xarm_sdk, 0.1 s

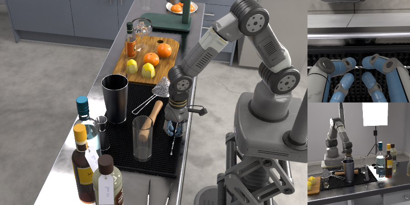R 345 141 23, 1 0 -100, 72 69 1, 16, tips 0 -14 123, 16 0 123, 0 15 123, -19 0 124. Camera 287 1044 915, 11 -75 -65, -99 -17 2
arm.set_servo_cartesian([344.7, 140.5, 23.0, 179.5, 0.2, 133.9])
arm.set_gripper_position(111)
arm.move_thumb(0.0, -14.3, 123.2)
arm.move_index(15.6, 0.0, 123.2)
arm.move_middle(0.0, 15.5, 123.3)
arm.move_ring(-18.7, 0.0, 123.9)

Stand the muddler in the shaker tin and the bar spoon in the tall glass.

arm.set_servo_cartesian([344.1, 141.3, 21.9, 179.6, 0.0, 133.9])
arm.set_gripper_position(50)
arm.move_thumb(0.0, -9.4, 123.2)
arm.move_index(10.5, 0.0, 123.2)
arm.move_middle(0.0, 10.5, 123.3)
arm.move_ring(-12.3, 0.0, 123.4)
